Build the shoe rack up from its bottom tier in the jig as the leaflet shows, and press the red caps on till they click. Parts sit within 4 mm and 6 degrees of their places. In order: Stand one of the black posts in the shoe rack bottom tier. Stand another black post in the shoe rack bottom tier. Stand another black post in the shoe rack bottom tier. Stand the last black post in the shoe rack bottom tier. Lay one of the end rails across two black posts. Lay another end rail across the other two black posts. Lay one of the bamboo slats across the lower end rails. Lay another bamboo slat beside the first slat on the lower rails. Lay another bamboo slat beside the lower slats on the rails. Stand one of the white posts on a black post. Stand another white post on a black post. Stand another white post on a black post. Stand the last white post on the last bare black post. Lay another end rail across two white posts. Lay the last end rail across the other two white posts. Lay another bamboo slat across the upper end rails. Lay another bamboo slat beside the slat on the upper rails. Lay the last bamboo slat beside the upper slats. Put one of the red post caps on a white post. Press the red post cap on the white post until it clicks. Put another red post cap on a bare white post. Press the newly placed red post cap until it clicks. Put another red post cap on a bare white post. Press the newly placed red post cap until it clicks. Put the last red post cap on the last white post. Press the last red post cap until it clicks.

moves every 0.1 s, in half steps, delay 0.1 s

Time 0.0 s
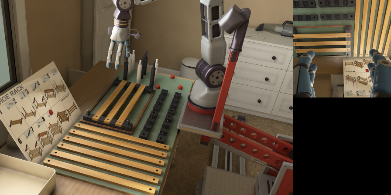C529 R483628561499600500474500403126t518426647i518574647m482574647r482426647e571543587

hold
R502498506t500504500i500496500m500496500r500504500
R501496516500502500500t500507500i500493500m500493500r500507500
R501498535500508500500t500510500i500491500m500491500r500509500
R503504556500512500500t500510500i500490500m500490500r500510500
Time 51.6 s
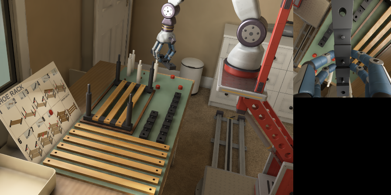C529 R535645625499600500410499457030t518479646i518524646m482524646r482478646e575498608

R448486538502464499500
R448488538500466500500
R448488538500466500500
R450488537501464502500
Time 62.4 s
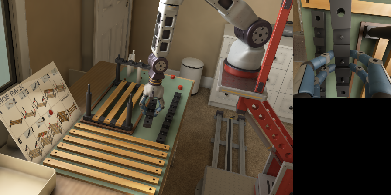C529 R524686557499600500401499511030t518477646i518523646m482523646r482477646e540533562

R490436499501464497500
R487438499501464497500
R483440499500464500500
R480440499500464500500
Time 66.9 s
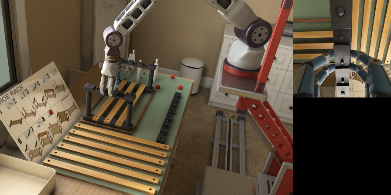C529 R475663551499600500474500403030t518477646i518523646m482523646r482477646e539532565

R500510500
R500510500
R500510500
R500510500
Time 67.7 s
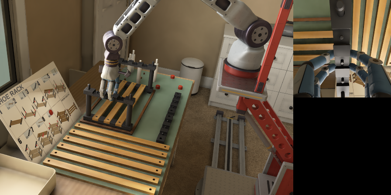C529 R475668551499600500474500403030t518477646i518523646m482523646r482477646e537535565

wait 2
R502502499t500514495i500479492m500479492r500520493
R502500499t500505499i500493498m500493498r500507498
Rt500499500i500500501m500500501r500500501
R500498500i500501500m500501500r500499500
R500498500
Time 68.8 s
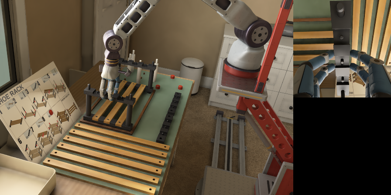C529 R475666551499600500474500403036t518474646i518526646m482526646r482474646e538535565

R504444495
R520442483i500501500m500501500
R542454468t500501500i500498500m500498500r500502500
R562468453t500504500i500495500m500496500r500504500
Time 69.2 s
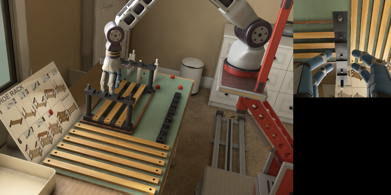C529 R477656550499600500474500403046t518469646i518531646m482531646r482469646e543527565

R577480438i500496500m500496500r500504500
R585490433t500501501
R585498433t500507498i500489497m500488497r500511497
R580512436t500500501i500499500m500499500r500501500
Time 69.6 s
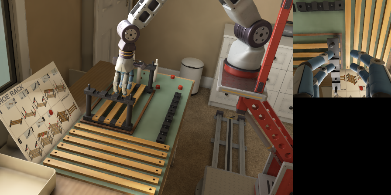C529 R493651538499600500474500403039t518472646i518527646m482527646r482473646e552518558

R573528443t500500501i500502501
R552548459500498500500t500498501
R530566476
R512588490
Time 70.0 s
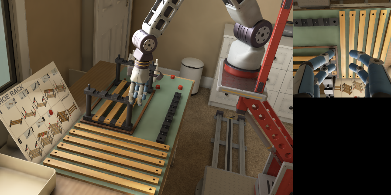C529 R508657526499600500475500403036t518474647i518526647m482525646r482475646e556517550

R506602498
R501608502
R498606501
R498596501
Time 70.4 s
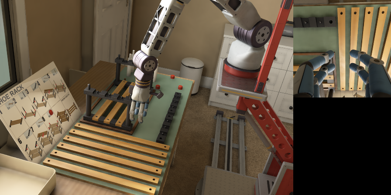C529 R509678525499600500475500403037t518474647i518526647m482526646r482474646e548531544

R501582502
R503558501
R500536500
R500516500
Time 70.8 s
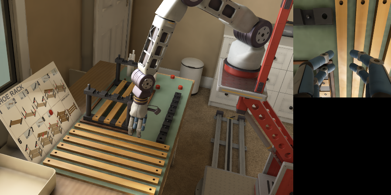C529 R509696525499600500475500403037t518474647i518526647m482526646r482474646e541546541

hold
hold
hold
R499506498
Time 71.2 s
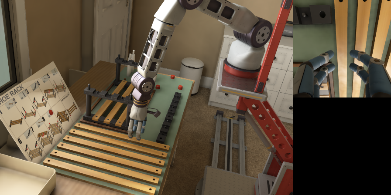C529 R509698525499600500475500403037t518474647i518526647m482526646r482474646e540547540

R497516499
R498530501
R500536500t500502500i500498500m500499500r500501500
R500532500t500505500i500495500m500496500r500504500
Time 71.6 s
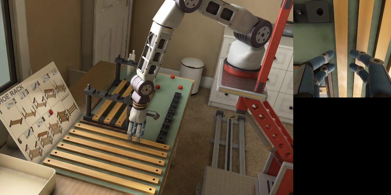C529 R509702525499600500475500403037t518474647i518526647m482526646r482474646e539550540

R500522500t500505500i500495500
Rt500505500i500495500m500496500r500504500
Rt500505500i500498500m500496500r500504500
R500502500t500500499i500500499m500495500r500504500
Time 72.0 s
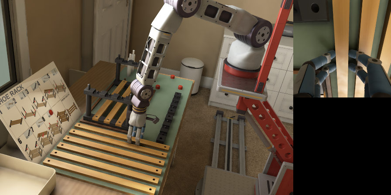C529 R509706525499600500475500403027t518479647i518522647m482522647r482478646e538555539

Rt500508497i500488496m500489497r500510497
Rt500516494i500476491m500478491r500521492
Rt500523490i500468485m500469485r500530485
Ri500469486m500470486r500529486
Rt500521491
R500498500
R500488500
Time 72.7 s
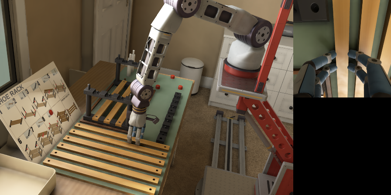C529 R509706525499600500475500403024t518481646i518520646m482520646r482480646e538555539

R500474500
R498454501
R500438500
R500426500
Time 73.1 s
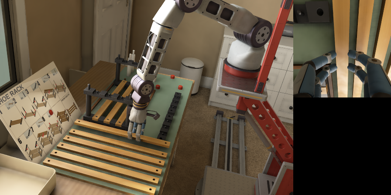C529 R509699525499600500475500403024t518481646i518520646m482520646r482480646e539550540

R499422498
R498422501
R500422500
R500422500
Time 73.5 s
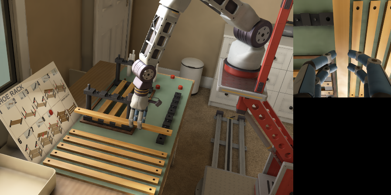C529 R509683525499600500475500403024t518481646i518520646m482520646r482480646e545537543

R499422498
R499424498
R500424500
R500422500499504498500
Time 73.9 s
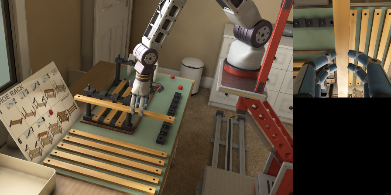C529 R509666525499600500475500403024t518481646i518520646m482520646r482480646e552524546

R498422501499510498500
R499424503502520499500
R498428508503530501500
R494442523501536502500
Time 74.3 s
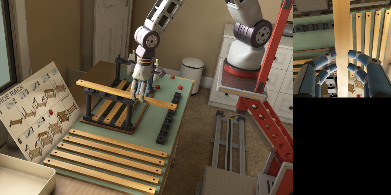C529 R509649525500600500465500406024t518481646i518520646m482520646r482480646e560514551

R489458543500536500500
R487480554500536500500
R486496559502538499500
R484506563503538501500
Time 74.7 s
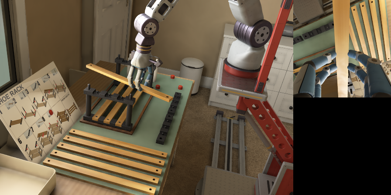C529 R507642535499600500441500419024t518481646i518520646m482520646r482480646e563508557

R482508564501536502500
R480510561501536502500
R477510560503536501500
R474510560503536501500
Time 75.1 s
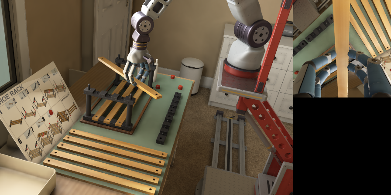C529 R503644548499600501421500439024t518481646i518520646m482520646r482480646e560508564

R471512559501536502500
R470512557501536502500
R466510555501536502500
R465512553500536500500
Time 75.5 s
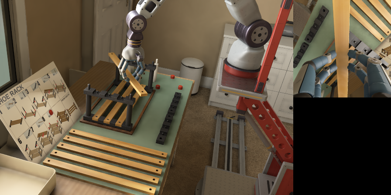C529 R496646561499600502408500462024t518481646i518520646m482520646r482480646e556511570

R463514553500536500500
R459512550503536501500
R457512547503536501500
R454512544501536502500
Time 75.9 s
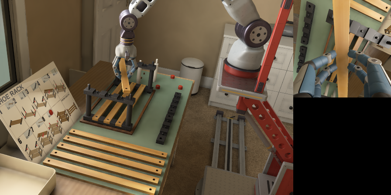C529 R488649572500600502401500488024t518481646i518520646m482520646r482480646e550515576

R453512545501536502500
R448514545503536501500
R445518547503532501500
R449522543501522502500
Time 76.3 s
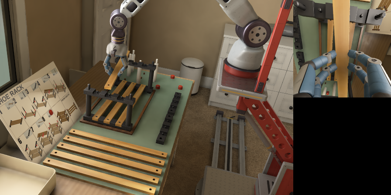C529 R477652582500600503401500515024t518481646i518520646m482520646r482480646e544522582

R459522536501512502500
R475524521
R488522508500500500500
R498514501
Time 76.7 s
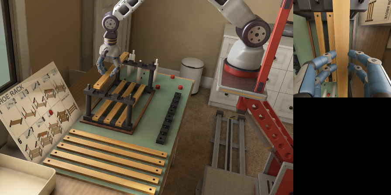C529 R470657588500600503403500523024t518481646i518520646m482520646r482480646e539530586

hold
hold
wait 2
R501504502498502501500
R502508503498504501500
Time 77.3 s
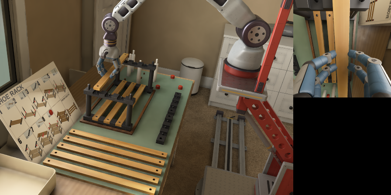C529 R470658588500600502403500523024t518481646i518520646m482520646r482480646e538531586

R501510502
R500508500
R500508500500500500500
R500508500
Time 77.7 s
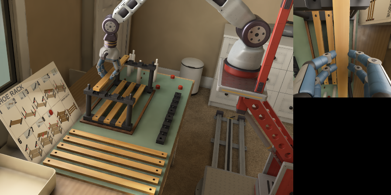C529 R470660588500600502403499525024t518481646i518520646m482520646r482480646e537532586

R500508500
R500508500
R503508501
R503506501
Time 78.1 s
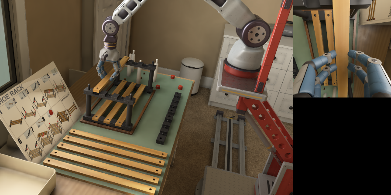C529 R470662588500600501403499525024t518481646i518520646m482520646r482480646e537533587

R498504501
R496506500
R497508499
R500506500
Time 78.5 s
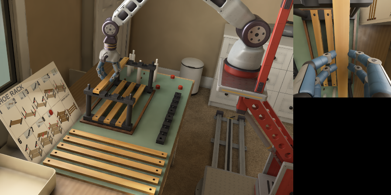C529 R470664588500600501403499525024t518481646i518520646m482520646r482480646e536534587

R502508499
R502508499
R500506500
hold
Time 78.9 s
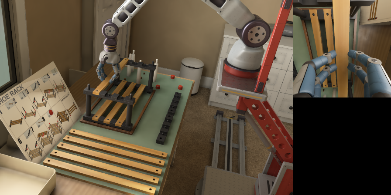C529 R470665588500600501403499525024t518481646i518520646m482520646r482480646e535535587

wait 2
Rt500511497i500484495m500484494r500515495
R502498499t500499500i500499500m500499500r500501500
Ri500501500m500501500r500499500
R500498500
Rt500500499
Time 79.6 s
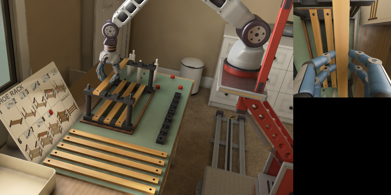C529 R470665588500600501403499525028t518478646i518522646m482522647r482478646e535535587

R500496500t500499500i500501500m500500499r500500499
R500490500t500497500i500503500m500503500r500497500
R500480500t500497500i500503500m500504500r500496500
R501464497500496500500m500503500r500497500
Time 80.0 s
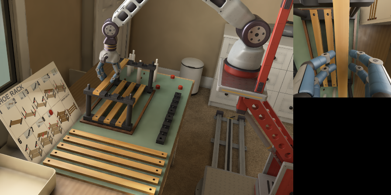C529 R470664588500600501403499525032t518476646i518524646m482524646r482476646e536534587

R502450492500490500500
R507450470500482500500t500499500i500501500m500501500r500499500
R514462448499474498500
R519476433499468498500
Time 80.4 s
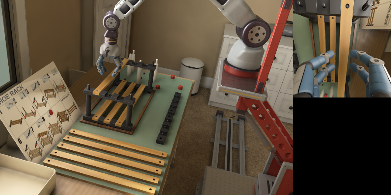C529 R471654584499600501401499515036t518474646i518526646m482526646r482474646e540528585

R520486428500466500500
R521494425500464500500
R518498424500464500500
R519504426500464500500
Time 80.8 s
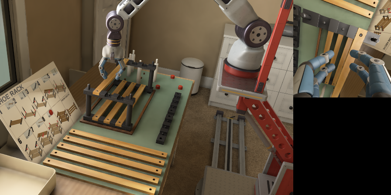C529 R475651568499600501401499489036t518474646i518526646m482526646r482474646e543524576

R521506425499464498500
R521508425497464499500
R519510426498464501500
R520514428500464500500
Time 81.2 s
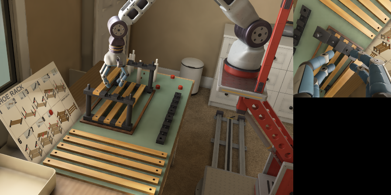C529 R479653552499600501407499463036t518474646i518526646m482526646r482474646e545524567

R520520428500464500500
R518526429500464500500
R518528431499464498500
R517536434499464498500
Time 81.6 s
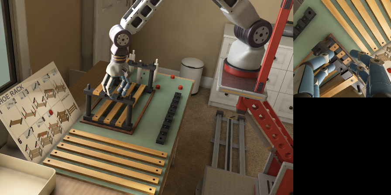C529 R484657536499600501421500439036t518474646i518526646m482526646r482474646e545526558

R516542440498464501500
R515550445498464501500
R513558454500464500500
R512566459500464500500
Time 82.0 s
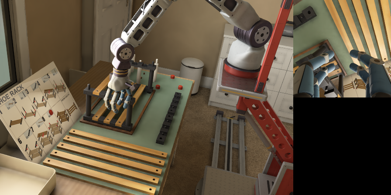C529 R487667524499600500440500420036t518474646i518526646m482526646r482474646e544532550

R507568467500464500500
R505574475500464500500
R504580483498466501500
R505580492498472501500
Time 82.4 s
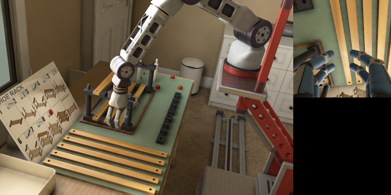C529 R488683517499600501463500407036t518474646i518526646m482526646r482474646e541544543

R501572497500480500500
R500554500500490500500
R500534500
R502514499
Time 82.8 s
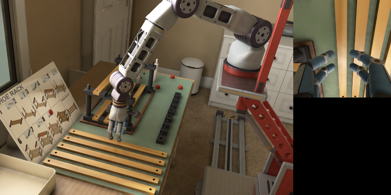C529 R489696517499600500475500403036t518474646i518526646m482526646r482474646e537556540

hold
hold
hold
R500508500
R501518502
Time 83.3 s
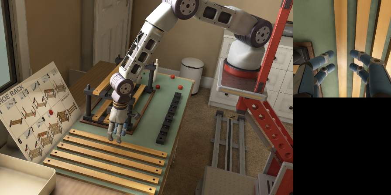C529 R489697516499600500475500403036t518474646i518526646m482526646r482474646e537557540

R501530502
R500536500t500501500i500498500m500499500
R500534500t500504500i500495500m500496500r500504500
R500522500
